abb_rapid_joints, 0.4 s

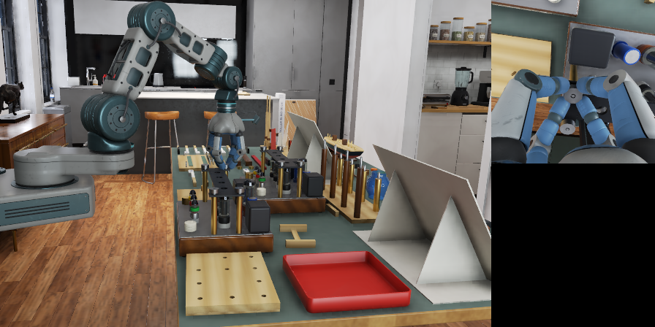R joints 28 -38 20 106 0 54 160, 576 -14 178, 0 0 -100, -87 -50 0, 20, tips 0 -20 156, 20 0 157, 0 19 157, -20 0 157. Torso joints 592. Base. Camera -113 -1197 470, 53 82 -21, 84 -54 2
MoveAbsJ [28.0,-37.7,19.7,106.3,-0.1,54.1,159.8], vmax, fine, tool0;
g_MoveTo 20.1;
Set_thumb [0.0,-19.6,156.3];
Set_index [19.5,0.0,157.0];
Set_middle [0.0,19.4,157.4];
Set_ring [-19.6,0.0,156.6];
Set_torso [591.9];
Set_base [0.0,0.0,0.0];

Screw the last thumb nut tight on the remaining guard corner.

MoveAbsJ [28.0,-37.8,19.6,106.3,-0.2,54.0,159.8], vmax, fine, tool0;
g_MoveTo 27.8;
Set_thumb [0.0,-23.6,156.3];
Set_index [23.6,0.0,157.0];
Set_middle [0.0,24.6,157.4];
Set_ring [-23.6,0.0,156.6];
